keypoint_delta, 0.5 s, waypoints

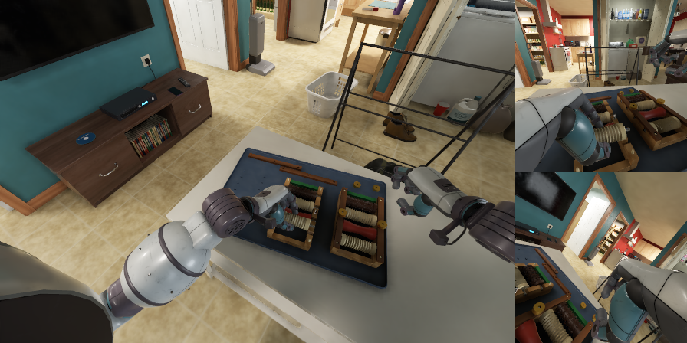R 389 511 354, -4 92 38, -8 -38 92, 11, tips 24 36 134, 26 81 135, 8 55 93. L 101 596 328, 52 85 -10, -35 10 -93, 16, tips 21 -33 153, 23 -83 155, 9 -55 79. Camera 1472, 0 76 65, 100 0 0

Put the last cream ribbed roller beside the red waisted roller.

R500500500500501496499498504t500500499i499500500m500500500 L501517497506497515495500486t501485496i502514496m500500500
